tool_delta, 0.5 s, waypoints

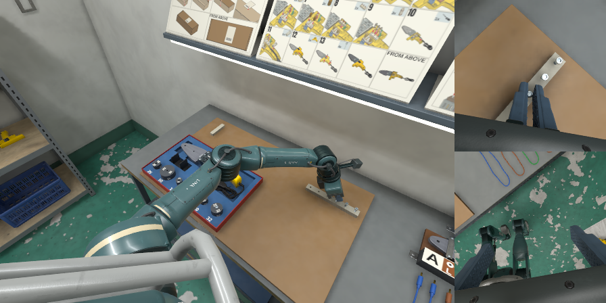R 319 402 -114, 0 100 0, 46 0 -89, 110. L 367 704 464, 46 88 -8, -18 0 -98, 9. Base. Camera 1561, -3 71 71, 100 4 0

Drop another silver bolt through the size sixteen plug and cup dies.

R500500500 L503500425498500502492 B500500500
